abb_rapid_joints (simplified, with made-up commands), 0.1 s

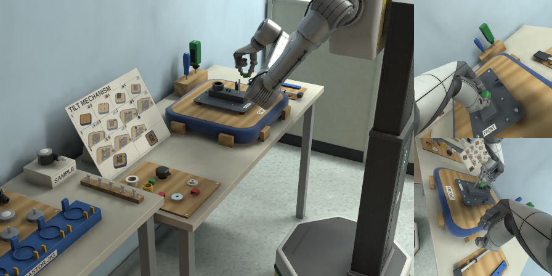R joints -4 62 -34 140 31 -55 20, 404 -260 179, 1 0 -100, 76 65 1, 26, tips 15 29 134, 26 71 135, 6 72 135, -11 43 71. L joints 32 9 -63 108 -1 -99 68, 518 -66 188, -1 1 -100, -100 7 1, 7, tips 16 -34 134, 17 -66 135, 7 -49 68, -11 -47 60. Torso joints 869. Base. Camera -458 1999 1116, 43 -77 -48, -87 -49 0
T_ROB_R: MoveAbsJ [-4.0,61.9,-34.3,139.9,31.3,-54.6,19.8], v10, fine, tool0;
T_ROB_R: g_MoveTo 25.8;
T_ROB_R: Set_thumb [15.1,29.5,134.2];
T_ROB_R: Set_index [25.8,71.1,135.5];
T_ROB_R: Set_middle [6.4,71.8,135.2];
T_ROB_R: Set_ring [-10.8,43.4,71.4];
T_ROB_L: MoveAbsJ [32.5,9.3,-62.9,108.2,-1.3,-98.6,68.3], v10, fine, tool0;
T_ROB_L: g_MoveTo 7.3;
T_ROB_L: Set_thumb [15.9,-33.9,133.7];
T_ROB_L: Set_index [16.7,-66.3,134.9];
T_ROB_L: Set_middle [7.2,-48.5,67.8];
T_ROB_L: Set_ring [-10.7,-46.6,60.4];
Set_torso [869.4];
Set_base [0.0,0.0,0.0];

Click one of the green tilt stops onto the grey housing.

T_ROB_R: MoveAbsJ [-4.0,61.9,-34.3,140.0,31.4,-54.7,19.9], v10, fine, tool0;
T_ROB_R: g_MoveTo 25.6;
T_ROB_R: Set_thumb [14.9,29.9,134.3];
T_ROB_R: Set_index [25.8,71.3,135.5];
T_ROB_R: Set_middle [6.4,71.2,135.3];
T_ROB_R: Set_ring [-10.8,43.4,71.8];
T_ROB_L: MoveAbsJ [31.1,8.4,-65.5,102.0,-3.3,-92.0,70.5], v300, fine, tool0;
T_ROB_L: g_MoveTo 0.0;
T_ROB_L: Set_thumb [16.8,-49.9,128.8];
T_ROB_L: Set_index [18.7,-51.1,129.8];
T_ROB_L: Set_middle [7.1,-48.1,68.2];
T_ROB_L: Set_ring [-10.7,-45.9,60.7];
Set_base [0.0,-0.2,0.0];
